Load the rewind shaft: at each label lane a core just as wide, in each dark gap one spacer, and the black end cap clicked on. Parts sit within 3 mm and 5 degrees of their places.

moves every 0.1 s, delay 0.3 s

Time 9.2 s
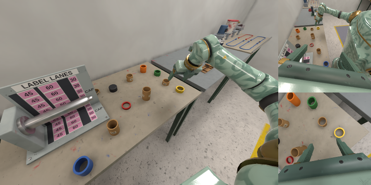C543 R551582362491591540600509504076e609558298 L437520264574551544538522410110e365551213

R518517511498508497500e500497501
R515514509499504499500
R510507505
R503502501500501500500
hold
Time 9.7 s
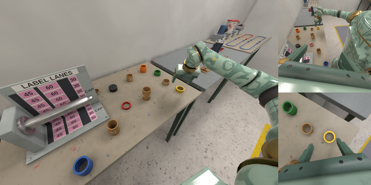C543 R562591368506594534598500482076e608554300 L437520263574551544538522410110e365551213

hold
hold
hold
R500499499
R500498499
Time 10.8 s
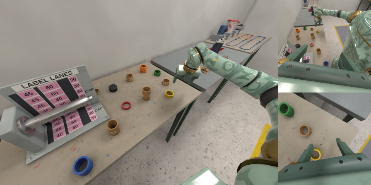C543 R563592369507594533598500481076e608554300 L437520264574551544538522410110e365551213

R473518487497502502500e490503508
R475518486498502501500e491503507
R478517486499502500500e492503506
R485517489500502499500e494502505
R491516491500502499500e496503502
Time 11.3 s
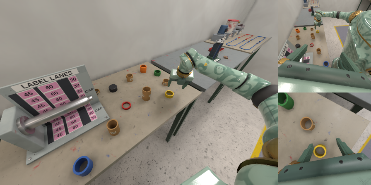C543 R554599365505595530598501478076e605557302 L437520264574551544538522410110e365551213

R495513493
R497510495500501500500
hold
hold
hold
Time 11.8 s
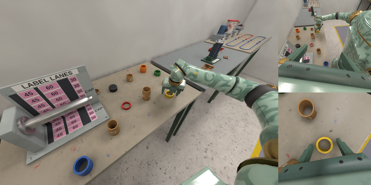C543 R546608360508595529597500475076e602559304 L437520264574551544538522410110e365552213

R500499500500500500465
hold
hold
hold
hold
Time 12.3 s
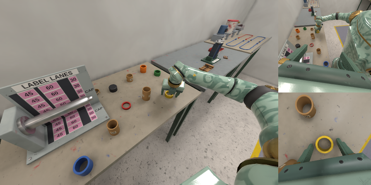C543 R546609360508595529597500474076e601560304 L437520264574551544538522410110e365552213

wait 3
R498488498499500502500
R493476497498499504500
R486470495495499507500
R480471492493498511500
R475473491491498514500
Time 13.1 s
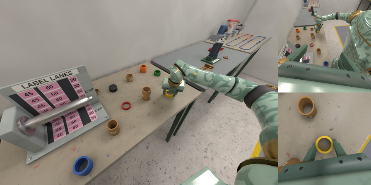C543 R545606359506596528597501474052e601559304 L437520264574551544538522410110e365552213

R471476490490498516500
R469480490490498516500
R467482490491498516500
R465484490490498516500
R465485489490498516500
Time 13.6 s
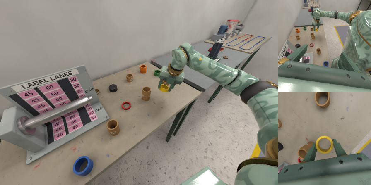C543 R532592355483598514595520476052e599557307 L437520264574551544538522410110e365552213

R464487489490498516500
R464490489491498516500
R463492489491498516500
R462494489490499516500
R462496489490499516500
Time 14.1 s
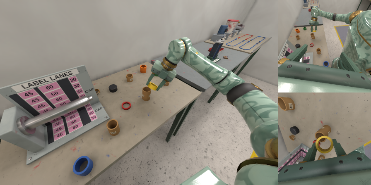C543 R513585350455589496587543473052e591562311 L437520264574551544538522410110e365552213

R462497489491498516500
R461498489491498516500
R461499489491498516500e472528495
R462500488491499516500
R462500488490499516500
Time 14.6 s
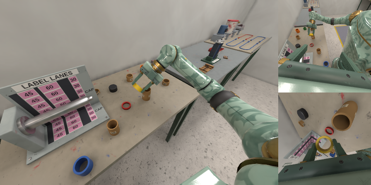C543 R493583345432570481572561467052e580572312 L437520264574551544538522410110e365552213

R462500488490498516500
R462500488491498516500
R463500487491499516500
R465499487492499514500
R467498487493499511500
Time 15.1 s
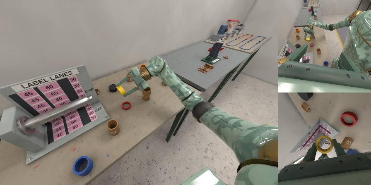C543 R472583339416543468554573457052e565585308 L437520263574551544538522410110e365551213

R470498488495499508500
R476499491498500505500
R483499493499500503500
R491499495
R497499498
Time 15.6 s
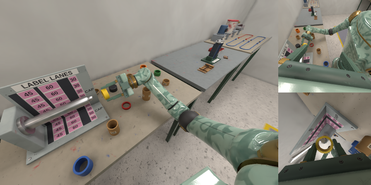C543 R454583333410521462539577449052e551593303 L437520263574551544538522410110e366551213

hold
hold
R493497496500501499500
R485496492e487501497
R481496488500501499500
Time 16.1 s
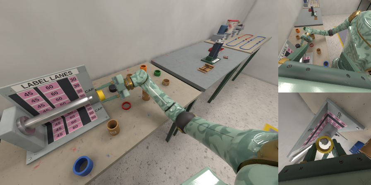C543 R450583331409519462538577448052e547594302 L437520263574551544538522410110e365551213

R481498487500501499500
R485498489
R489498491
R490499492
R488500491
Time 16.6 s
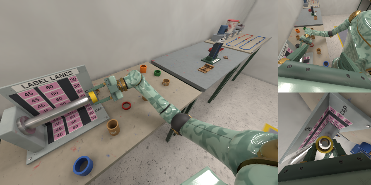C543 R442582326409521463538576448052e542594300 L437520264574551544538522410110e366552213

R487499489
R489499490
R494499494
R498498497
hold
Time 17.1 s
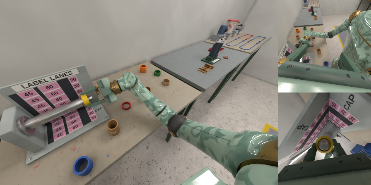C543 R436582322409521463539576448052e538595299 L437520264574551544538522410110e366551213

hold
R501499499
hold
hold
hold
R500499499500500500524
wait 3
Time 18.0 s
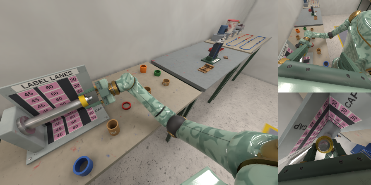C543 R434582321409521464538576448052e537595298 L437520264574551544538522410110e366551213

hold
R501500500
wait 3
R509501508503499498500
R519503516506499497500
R523504520509498494500
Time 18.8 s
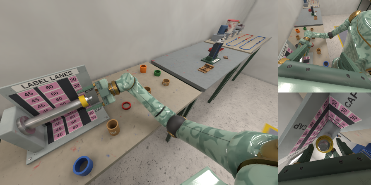C543 R434582321409521463538576448076e537595298 L437520264574551544538522410110e365552213

R522505519513497492500
R521506520515497491500
R521506521516497490500
R520506521516497489500
R519505521516497489500
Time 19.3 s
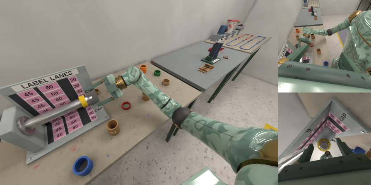C543 R444584330413535465548579462076e543590305 L437520264574551544538522410110e365552213

R519505523516497490500
R518505524516497490500
R516504526516497489500
R514503527516497489500
R512503528516498490500
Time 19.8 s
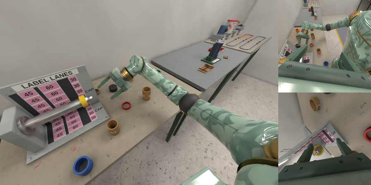C543 R455587342424560474564576488076e550578314 L437520264574551544538522410110e366552213

R512503528516498490500
R512503529516498489500
R512504530516498489500e494483506
R511504530517498489500e494485505
R511504530517497489500e494486504
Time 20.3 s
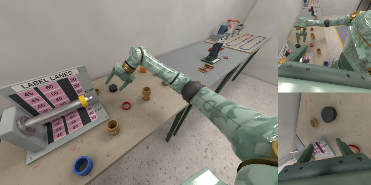C543 R462589357439578491578562512076e552567320 L437520264574551544538522410110e365552213

R512503530516498489500
R513502530516498489500
R514502530516498489500
R514502530516498489500
R514501529516498489500
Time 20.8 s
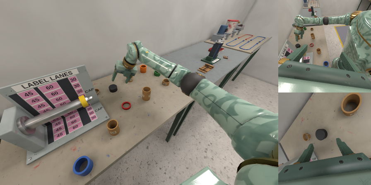C543 R469591373456589513587539530076e549558323 L437520264574551544538522410110e365552213

R514500528515498490500
R514501527513499491500e500490502
R514501526511499492500
R513500524508500495500
R510500520505500497500
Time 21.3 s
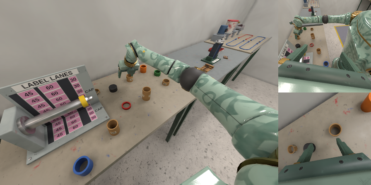C543 R477592389473589536590511541076e547553324 L437520264574551544538522410110e366552213

R506500512
hold
R501499500
hold
hold
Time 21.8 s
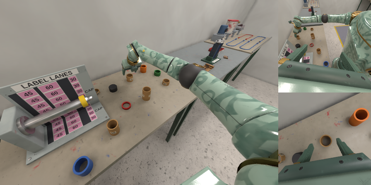C543 R482592399479587545591500542076e545550324 L437520263574551544538522410110e365551213

hold
R499509502
R499518505
R498523507
R497522507501500501500
R498520505
